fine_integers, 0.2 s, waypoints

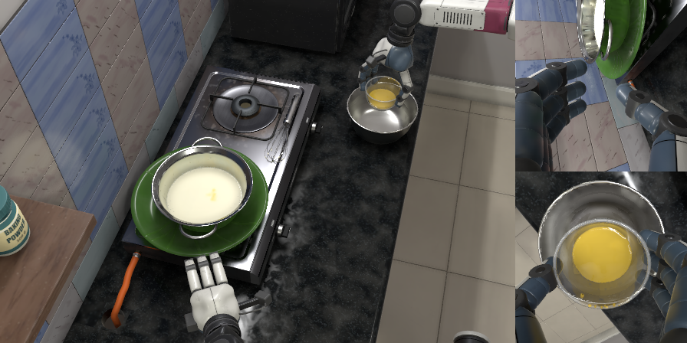R 518 -590 133, 11 18 -98, 87 -50 0, 81, tips 0 -49 145, 23 44 146, 0 49 147, -23 44 146. L 745 60 238, 50 -78 -37, -21 31 -93, 30, tips 0 25 145, 23 -23 147, 0 -23 146, -23 -22 146. Camera 438 593 1309, 21 -58 -79, -96 -29 -4
51825,-59045,13349,-26184,-15176,-2764,8104,0,-4926,14483,2303,4357,14643,0,4948,14670,-2303,4378,14641,74489,5988,23756,-6736,22780,-15400,3000,0,2451,14465,2303,-2275,14682,0,-2319,14630,-2303,-2239,14647

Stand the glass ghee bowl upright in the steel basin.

51729,-59034,11849,-26187,-15169,-2764,6613,0,-3235,14401,2303,3275,14557,0,3863,14676,-2303,3288,14557,74483,6004,23752,-6737,22779,-15402,3029,0,2495,14451,2303,-2263,14687,0,-2349,14624,-2303,-2274,14656
